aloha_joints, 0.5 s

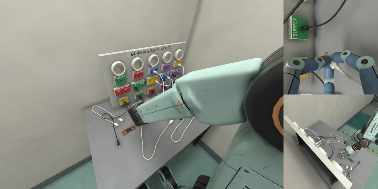R joints -10 -8 136 89 -29 126, 440 -43 881, 63 -36 -69, -53 45 -72, 6, tips 0 -8 142, 12 4 144, -12 3 144. Torso joints 87. Base. Head -31 39. Camera 75 165 1344, 66 -41 -63, -52 -85 0
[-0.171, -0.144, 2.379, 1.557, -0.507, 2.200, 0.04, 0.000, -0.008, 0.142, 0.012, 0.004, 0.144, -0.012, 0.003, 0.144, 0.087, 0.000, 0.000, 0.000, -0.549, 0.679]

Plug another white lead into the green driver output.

[0.213, -0.328, 2.328, 1.281, 0.047, 2.089, 0.00, 0.000, -0.004, 0.140, -0.005, -0.001, 0.134, 0.008, -0.002, 0.133, 0.087, 0.000, 0.000, 0.000, -0.548, 0.680]
